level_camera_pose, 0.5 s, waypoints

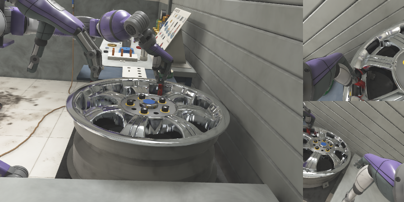R -154 154 508, 0 100 0, 100 0 9, 96, tips 15 -12 123, 21 106 124, 4 106 125, -13 107 122. L 65 301 977, 0 100 0, -96 0 -27, 0, tips 15 -40 124, 16 -54 126, 6 -43 75, -10 -40 66. Base. Camera 1197, 4 37 93, 99 -10 0
R462539377500600500600500509096t500500500i500500500m500500500r500500500 L516575494500600500404500473000t500500500i500500500m500500500r500500500 B500500500

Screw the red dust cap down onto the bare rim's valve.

L516579494500600500410500456000t502483495i503517494m500500497r500500497
